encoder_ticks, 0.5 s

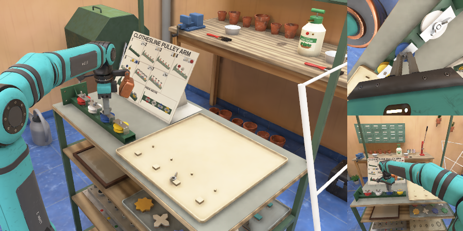R joints -41 -9 109 0 79 69, 443 330 72, 0 0 -100, 47 88 0, 16. Camera -21 -685 667, 53 69 -49, 80 -61 2
1583,1950,3292,2048,2948,2835,16

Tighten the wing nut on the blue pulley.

1583,1951,3292,2048,2949,3446,0
